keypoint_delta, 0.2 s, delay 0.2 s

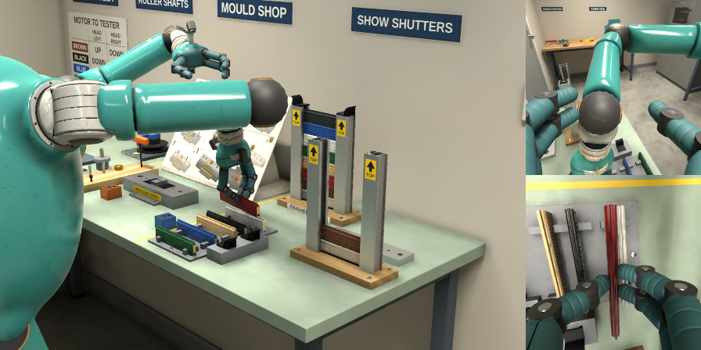R -57 570 1687, 11 98 17, 74 -19 65, 4, tips 0 -11 145, 12 11 146, -12 10 146. L -130 276 1699, 39 21 -90, -92 6 -39, 70, tips 0 44 146, 12 -43 147, -12 -43 147. Base. Camera 652, 0 29 96, 100 0 0

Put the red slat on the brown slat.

R535424465522486555516480545t500514493i500489495m500488495 L500501500496499497505499501t500501500i500499500m500499500 B500500500
